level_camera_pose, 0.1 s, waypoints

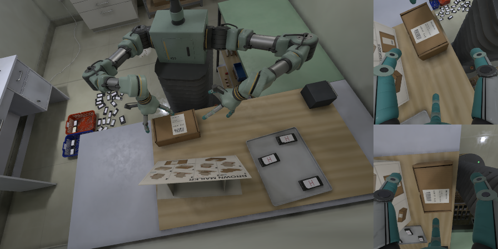R -247 726 395, 0 100 0, 41 0 91, 142, tips 0 -82 147, 72 41 147, -71 41 147. L 39 725 417, -58 81 10, -18 -25 95, 142, tips 0 82 147, 71 -41 146, -71 -41 147. Base. Camera 1785, -12 90 42, 99 13 0
R438682349500600500541500591142t500500500i500500500m500500500 L510681354442581510482475595142t500500500i500500500m500500500 B500500500

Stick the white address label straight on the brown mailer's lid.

R423670352500600500526500596142t500499500m499500500 L510681354442581510482475595141t500499500i499501500 B501500499
